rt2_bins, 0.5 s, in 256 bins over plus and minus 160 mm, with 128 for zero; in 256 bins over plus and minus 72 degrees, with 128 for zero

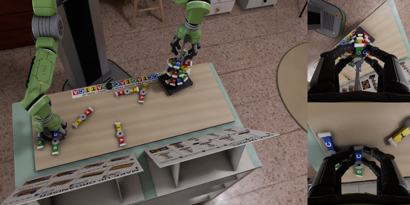R 366 -478 28, 4 -3 -100, 61 79 0, 18, tips 18 -17 146, 18 17 146, -18 17 146, -18 -17 146. L 525 109 201, -4 -4 -100, 94 35 -5, 32, tips 18 24 147, 18 -24 147, -18 -24 146, -18 24 146. Base. Camera 907 -552 1063, -30 40 -87, 73 69 6

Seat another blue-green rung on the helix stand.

0 147 158 166 128 128 165 248 128 128 128 128 127 127 128 127 127 128 130 127 81 140 146 128 127 157 191 128 128 128 128 128 128 128 128 128 128 128 128 128 128 128
